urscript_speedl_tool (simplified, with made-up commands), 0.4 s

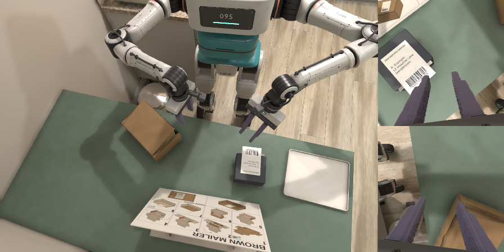R -107 851 414, 1 100 0, -52 1 -85, 58. L 133 879 328, -36 90 -26, -70 -8 71, 40. Base. Camera 1023, -10 91 39, 99 11 0

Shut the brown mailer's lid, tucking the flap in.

right: speedl(in_tool([-0.110, 0.103, -0.002, 0.00, -0.01, 0.39]), a=5)
right: rq_move(206)
left: speedl(in_tool([-0.046, -0.023, 0.003, 0.61, 0.39, 0.91]), a=5)
left: rq_move(176)
set_base([0.000, 0.000, 0.000])
